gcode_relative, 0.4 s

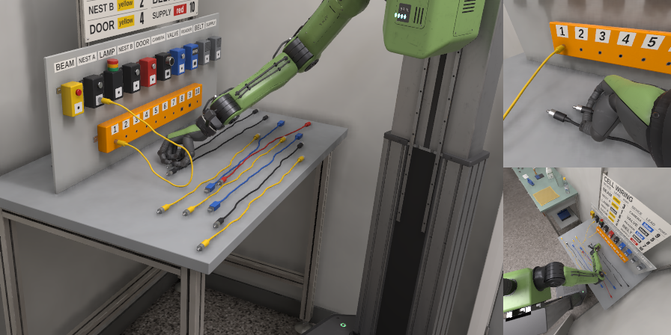R 404 -502 -4, 46 17 -87, 36 -93 1, 1, tips 18 35 105, 19 57 107, 6 44 67, -10 41 59. Base. Camera 1352 712 676, -66 -63 -40, -71 70 6

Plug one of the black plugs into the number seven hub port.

G91 G1 X-0.7 Y-0.9 Z35.9 A-1.4 B0.7 C-0.6 S0.0
M100 (thumb) -0.1 -5.4 3.9
M100 (index) -1.0 3.6 4.1
M100 (middle) 0.1 1.0 -3.3
M100 (ring) 0.0 1.2 -3.0
